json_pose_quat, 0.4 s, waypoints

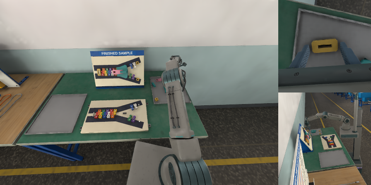R 780 -11 30, 13 -22 -97, -86 -52 0, 67. Base. Head 12 49. Camera 0 167 669, 65 14 -75, 21 -98 0
{"arm": {"position": [0.780, -0.011, 0.030], "rotation": [0.064, 0.863, -0.488, 0.113], "gripper": 0.067}, "base": [0.000, 0.000, 0.000], "head": [0.209, 0.850]}

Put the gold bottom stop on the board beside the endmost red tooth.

{"arm": {"position": [0.781, -0.013, 0.022], "rotation": [0.065, 0.863, -0.487, 0.114]}}
